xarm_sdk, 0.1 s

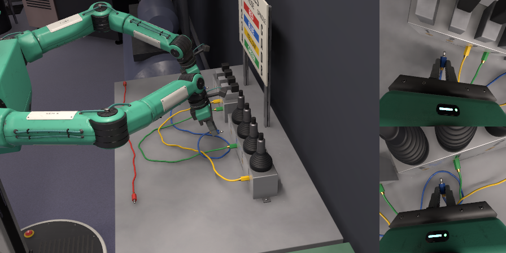R 792 -96 85, 32 -3 -95, -11 -99 -1, 15. L 795 228 85, 33 4 -94, 11 -99 -1, 15. Base. Camera 599 -1456 1035, 7 83 -56, 99 -13 -8
right.set_servo_cartesian([792.3, -96.1, 85.0, -179.5, -18.8, -6.4])
right.set_gripper_position(112)
left.set_servo_cartesian([794.7, 227.6, 84.9, -179.7, -19.1, 6.3])
left.set_gripper_position(112)
base.move(0.0, 0.0, 0.0)

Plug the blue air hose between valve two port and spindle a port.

right.set_servo_cartesian([798.4, -67.7, 76.3, -179.2, -19.3, -1.1])
right.set_gripper_position(0)
left.set_servo_cartesian([800.9, 224.6, 76.1, -180.3, -19.4, 1.1])
left.set_gripper_position(4)
base.move(0.1, 0.0, 0.0)
